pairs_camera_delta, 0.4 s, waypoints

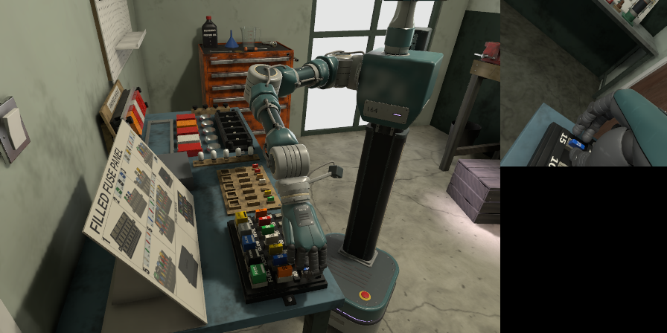R 121 208 644, 1 90 44, 22 43 -88, 13, tips 15 33 124, 24 61 125, 7 61 125, -10 41 65, -22 40 58. Camera 556, 0 -86 -51

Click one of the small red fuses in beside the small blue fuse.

position x=-5 y=-28 z=+12 grip=+1 thumb thumb_x=+0 thumb_y=-1 thumb_z=+0 index index_x=+0 index_y=+0 index_z=+0 middle middle_x=+0 middle_y=+0 middle_z=+0 ring ring_x=+0 ring_y=+0 ring_z=+1 little little_x=+1 little_y=+0 little_z=+1
